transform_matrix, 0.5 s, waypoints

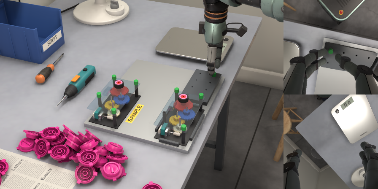R 622 -18 216, 0 0 -100, 0 100 0, 126, tips 0 -75 146, 12 74 147, -12 74 147. L 371 198 57, 1 -1 -100, -67 74 -1, 18, tips 0 18 146, 12 -17 147, -12 -17 146. Base. Camera -415 923 735, 69 -43 -59, -55 -83 -4
right matrix: -1.000 0.000 -0.003 0.622 0.000 1.000 -0.002 -0.018 0.003 -0.002 -1.000 0.216; gripper: 0.126; thumb: 0.000 -0.075 0.146; index: 0.012 0.074 0.147; middle: -0.012 0.074 0.147
left matrix: -0.745 -0.667 0.006 0.371 -0.667 0.745 -0.006 0.198 0.000 -0.009 -1.000 0.057; gripper: 0.018; thumb: 0.000 0.018 0.146; index: 0.012 -0.017 0.147; middle: -0.012 -0.017 0.146
base: 0.000 0.000 0.000

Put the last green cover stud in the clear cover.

right matrix: -1.000 0.001 -0.002 0.622 0.001 1.000 -0.002 -0.018 0.002 -0.002 -1.000 0.216
left matrix: -0.745 -0.667 0.006 0.370 -0.667 0.745 -0.006 0.199 0.000 -0.008 -1.000 0.041
